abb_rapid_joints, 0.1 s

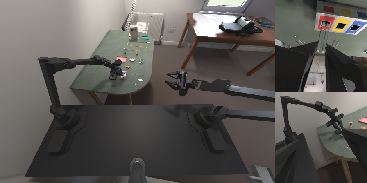R joints 38 -31 155 130 43 45, 244 -190 1067, 34 94 -5, 93 -35 -9, 66. L joints 27 29 94 50 46 -105, 473 135 875, 5 -64 -76, 98 -10 16, 12. Camera -136 -1 1494, 55 -1 -83, -1 -100 0
T_ROB_R: MoveAbsJ [37.9,-30.7,155.4,129.6,43.3,44.6], vmax, fine, tool0;
T_ROB_R: g_MoveTo 66.0;
T_ROB_L: MoveAbsJ [26.9,29.2,93.5,50.2,45.8,-105.0], vmax, fine, tool0;
T_ROB_L: g_MoveTo 12.0;

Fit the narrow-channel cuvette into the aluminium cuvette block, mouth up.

T_ROB_L: MoveAbsJ [26.9,29.2,93.6,50.4,45.1,-105.4], vmax, fine, tool0;
T_ROB_L: g_MoveTo 7.0;
